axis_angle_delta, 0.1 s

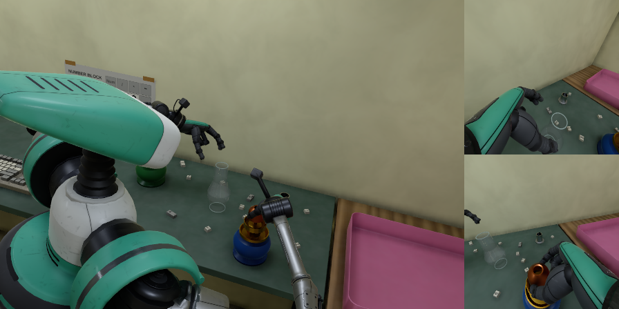R 519 73 167, -10 63 -77, 99 15 0, 28, tips 15 16 124, 15 73 125, 6 45 63, -10 42 56, -22 42 51. L 530 369 215, 23 -64 -74, -95 -31 -2, 84, tips 15 3 124, 23 -96 126, 6 -96 126, -10 -40 66, -22 -39 60. Base. Camera -111 -606 868, 52 70 -49, 83 -55 11

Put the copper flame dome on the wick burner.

right position: 0.0 0.0 -0.5; gripper: 1.3; thumb: 0.1 1.4 -0.2; index: 0.1 -1.4 -0.2; middle: 0.0 0.0 0.0; ring: 0.0 0.0 0.0; little: 0.0 0.0 0.0
left position: 0.0 0.0 0.0; gripper: 8.4; thumb: 0.0 0.1 0.0; index: 0.0 0.0 0.0; middle: 0.0 0.0 0.0; ring: 0.0 0.0 -0.1; little: 0.0 0.0 0.0
base: 0.0 0.0 0.0
